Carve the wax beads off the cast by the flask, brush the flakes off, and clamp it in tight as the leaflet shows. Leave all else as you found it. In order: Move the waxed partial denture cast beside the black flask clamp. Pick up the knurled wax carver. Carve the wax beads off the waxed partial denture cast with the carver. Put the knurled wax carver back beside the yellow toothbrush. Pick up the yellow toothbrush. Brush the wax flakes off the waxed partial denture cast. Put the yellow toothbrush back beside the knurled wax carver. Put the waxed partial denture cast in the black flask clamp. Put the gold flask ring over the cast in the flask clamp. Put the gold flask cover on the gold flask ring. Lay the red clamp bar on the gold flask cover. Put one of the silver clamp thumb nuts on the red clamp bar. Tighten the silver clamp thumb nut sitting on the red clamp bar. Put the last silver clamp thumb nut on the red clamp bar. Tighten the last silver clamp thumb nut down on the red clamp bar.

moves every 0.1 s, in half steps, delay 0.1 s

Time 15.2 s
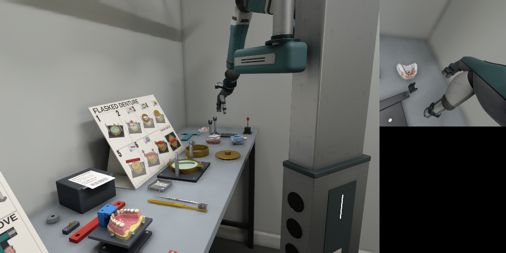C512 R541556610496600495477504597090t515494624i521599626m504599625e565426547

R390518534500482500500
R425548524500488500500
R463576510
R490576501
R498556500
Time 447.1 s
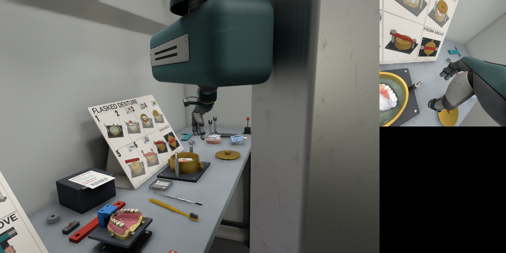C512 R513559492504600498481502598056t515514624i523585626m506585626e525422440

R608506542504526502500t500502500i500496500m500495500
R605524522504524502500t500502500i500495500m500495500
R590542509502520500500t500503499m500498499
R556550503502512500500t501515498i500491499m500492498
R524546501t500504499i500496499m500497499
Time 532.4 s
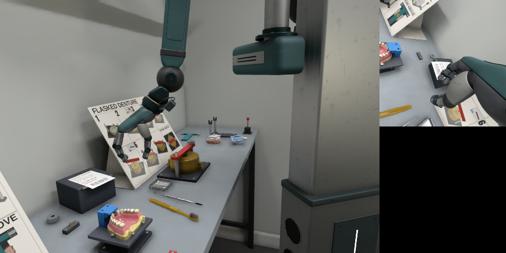C512 R454553411500600500401500486040t515519624i524574626m506574625e509417422

R402504430500490500500
R397506440500492502500
R395508452
R394510466
R395514478
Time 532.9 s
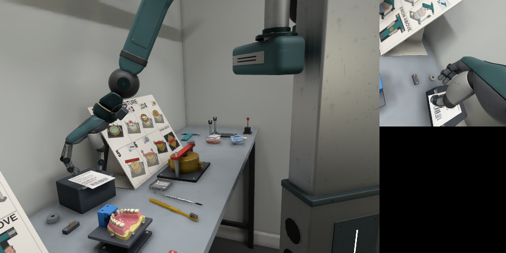C512 R426555396501600500402501480040t515519624i524574626m506574625e504431416

R403524486
R416536491
R444552497
R472562500
R490560503
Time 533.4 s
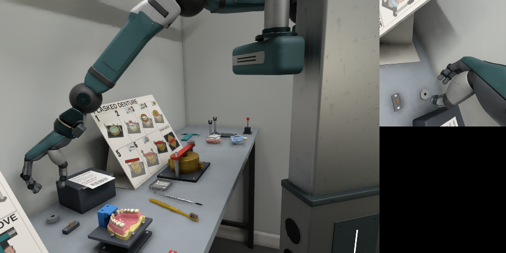C512 R408566393501600500402501480040t515519624i524574626m506574625e501456416

R498550504
R502530504
R502510502
hold
hold
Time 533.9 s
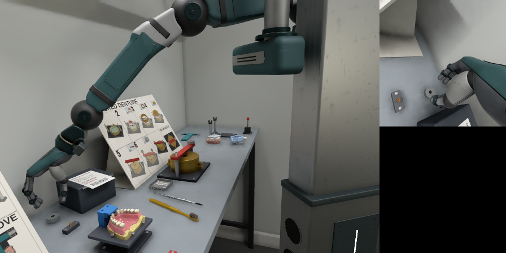C512 R408573394500600500402500480040t515519624i524574626m506574625e501463416

R500518500
R500536500502498500500
R500542500502496500500
R500536500
R502530500
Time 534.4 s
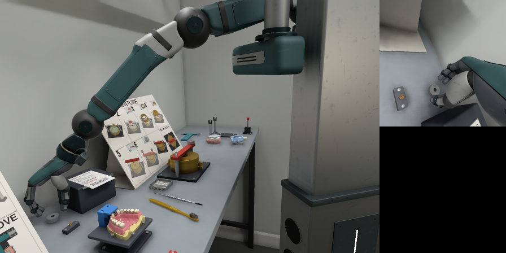C512 R407581394500600501402500479040t515519624i524574626m506574625e503473416

R502524500
R500514500
hold
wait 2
Rt500505500i500494500m500495500
hold
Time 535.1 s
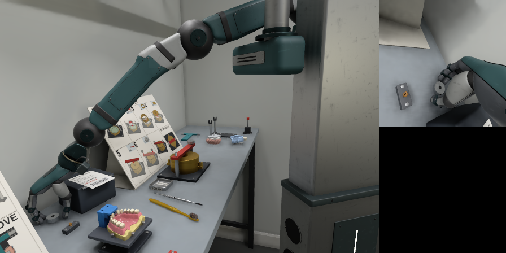C512 R408584394500600501402500479039t515520625i524574626m506574625e504478417

Rt500505500i500494500m500495500
Rt500505500i500494500m500495500
Rt500505500i500494500m500495500
Rt500505500i500493500m500495500
Rt501504499i499497499m500499499
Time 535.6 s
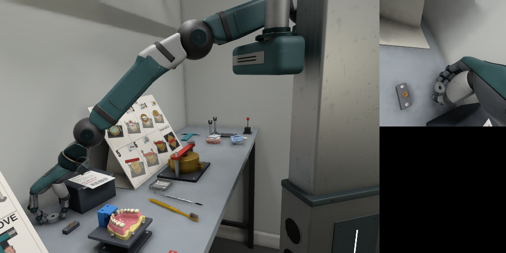C512 R407584394500600501402500479025t515526625i524565626m506566625e504478417

Rt502512497i499494498m500496498
Rt502519494i498492497m500493497
Rt502521494i498490497m499492497
Ri498488497m499490497
Ri498488496
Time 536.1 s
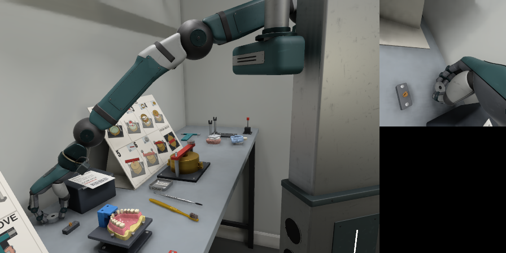C512 R408584394500600501402500479022t514528624i524564626m506566625e504478417

hold
Rt503520494
hold
R500486500
R500460500
